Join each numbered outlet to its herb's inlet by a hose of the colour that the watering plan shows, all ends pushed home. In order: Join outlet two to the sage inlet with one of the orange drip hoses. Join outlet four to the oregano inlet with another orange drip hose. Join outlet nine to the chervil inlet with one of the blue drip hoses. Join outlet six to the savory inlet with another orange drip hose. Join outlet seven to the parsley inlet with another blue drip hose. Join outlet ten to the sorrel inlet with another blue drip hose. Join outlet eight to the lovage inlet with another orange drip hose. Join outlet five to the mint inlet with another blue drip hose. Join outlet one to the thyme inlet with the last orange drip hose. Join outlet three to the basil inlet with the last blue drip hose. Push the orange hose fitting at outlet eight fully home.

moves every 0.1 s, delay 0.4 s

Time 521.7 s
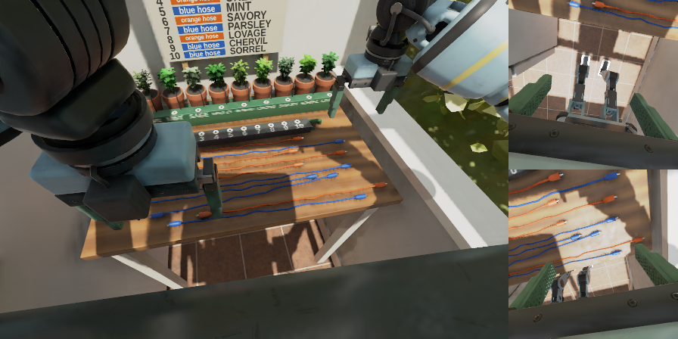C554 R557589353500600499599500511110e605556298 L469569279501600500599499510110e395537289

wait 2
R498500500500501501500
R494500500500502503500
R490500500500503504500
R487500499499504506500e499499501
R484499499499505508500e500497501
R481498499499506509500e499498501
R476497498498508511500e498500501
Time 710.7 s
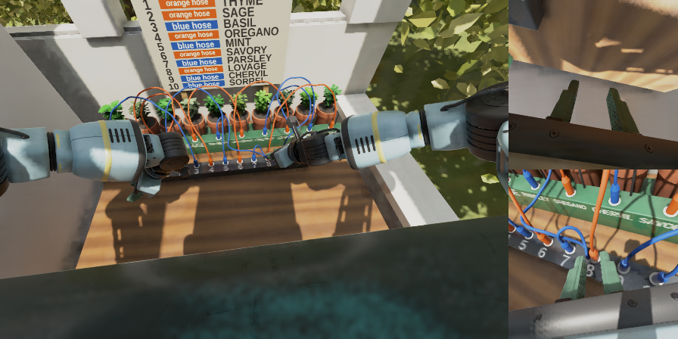C554 R512643370456571556579500561020e591558311 L409640331430571492511500401040e396561295

R497500504500500500495
R498501503
R498501502
R499501501
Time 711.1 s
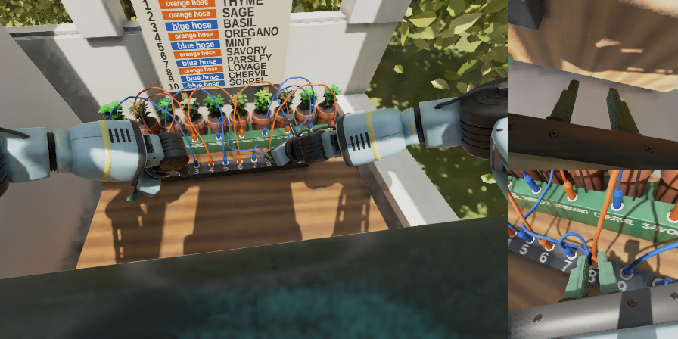C554 R511643372457571556579500561014e588558312 L409640332430571492511500401040e396561295

R500502500
R500504500
R500505500
R500504500
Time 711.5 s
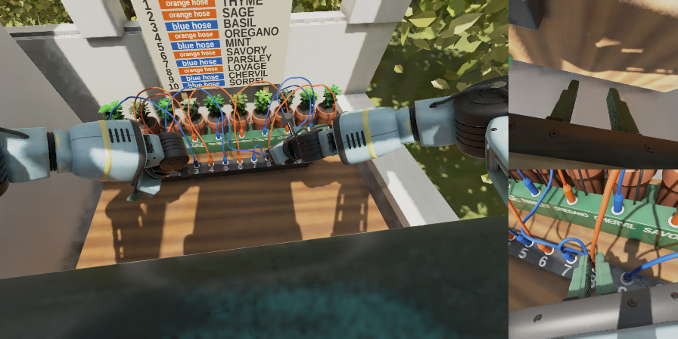C554 R509643374457571556579500561008e587558312 L409640332430571492511500401040e396561295

R500505500
R500506500
R499506500
R500506500
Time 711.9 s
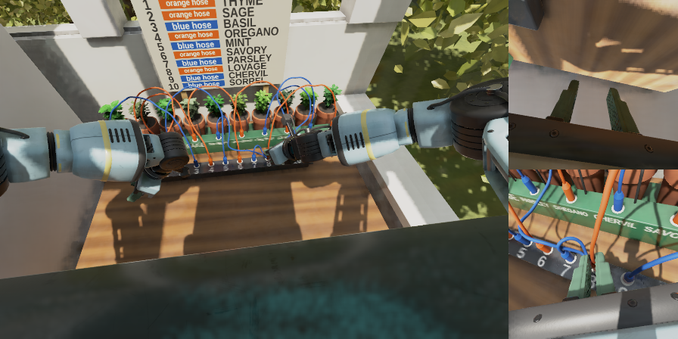C554 R509644374456571556579500561008e586559312 L409640332430571492511500401040e396561295

R499506500
hold
hold
hold
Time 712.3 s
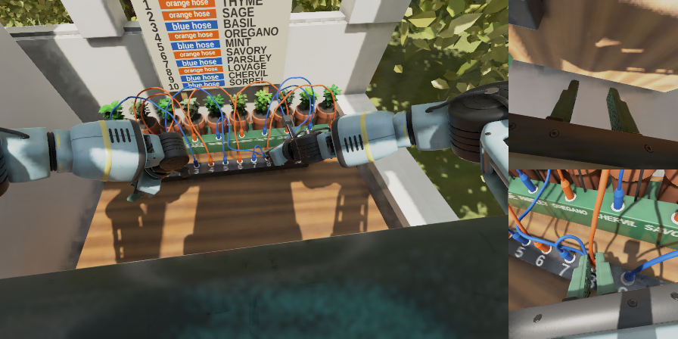C553 R509646374456570556579500561009e586560312 L409640332430571492511500401040e396561295

R500505500
hold
R500506500
R500507500
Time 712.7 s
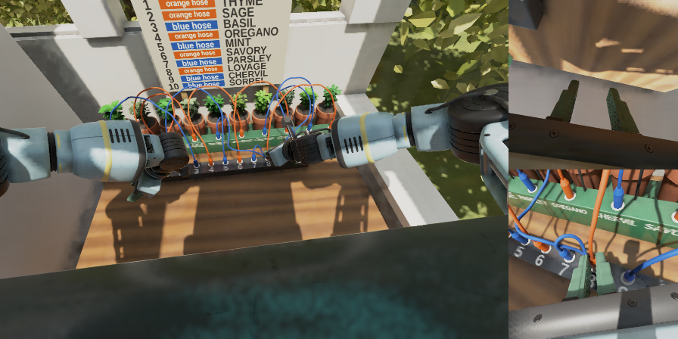C553 R509646374456570556579500561009e586561312 L409640332430571492511500401040e396561295

R500508500
R500508500
R500509500
hold
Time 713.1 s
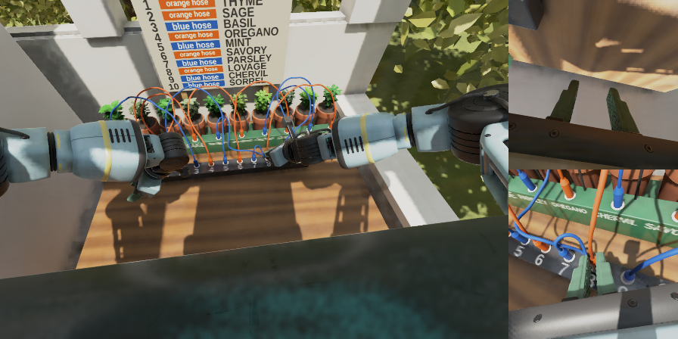C553 R510646374456570556579500561010e587561312 L409640332430571492511500401040e396561295

hold
hold
R499507501
R499505501
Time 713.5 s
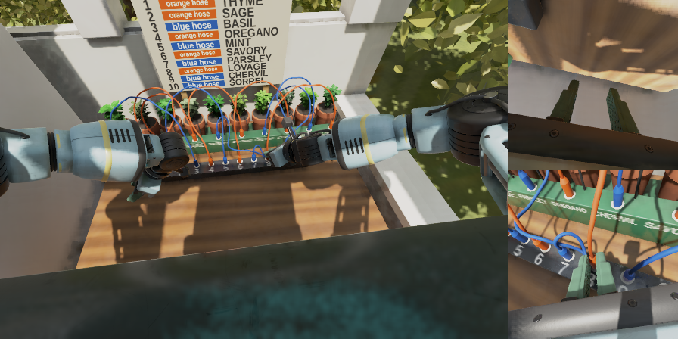C553 R510646374456570556579500561010e587562312 L409640332430571492511500401040e396561295

R499503501
R499500501
R499498501
R499496501e497492502
R499494502
R499494501
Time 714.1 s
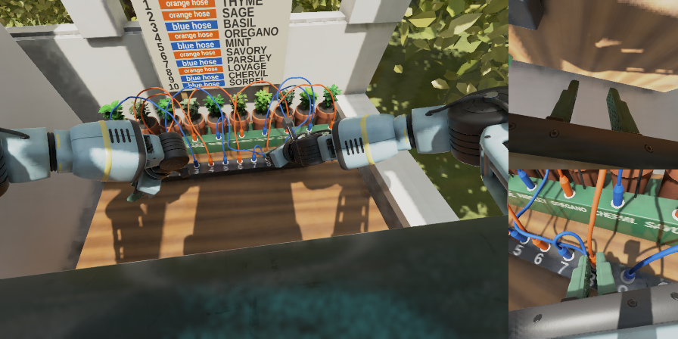C553 R510647373456570556579500561010e587562312 L409640332430571492511500401040e396561295

R499496500 L500501500
R500498500
hold
hold
